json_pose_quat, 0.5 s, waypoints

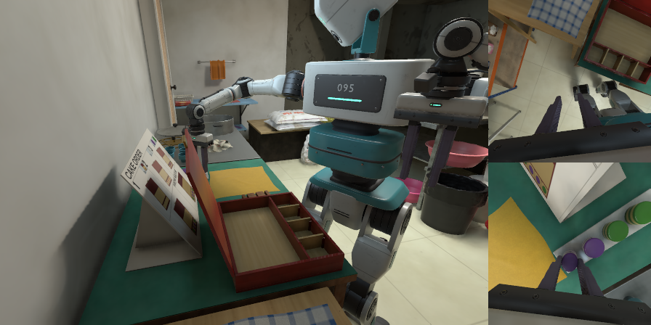R 310 -547 819, 0 0 -100, 31 -95 0, 38. L 270 240 1029, 0 0 -100, 0 -100 0, 40. Base. Camera 854 331 1260, -63 -68 -38, -73 69 -2
{"right": {"position": [0.310, -0.547, 0.819], "rotation": [0.000, 0.988, 0.155, -0.001], "gripper": 0.038}, "left": {"position": [0.270, 0.240, 1.029], "rotation": [0.000, 1.000, 0.000, -0.001], "gripper": 0.040}, "base": [0.000, 0.000, 0.000]}

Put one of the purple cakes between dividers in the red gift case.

{"right": {"position": [0.311, -0.533, 0.865], "rotation": [0.000, 0.988, 0.155, 0.000], "gripper": 0.034}}
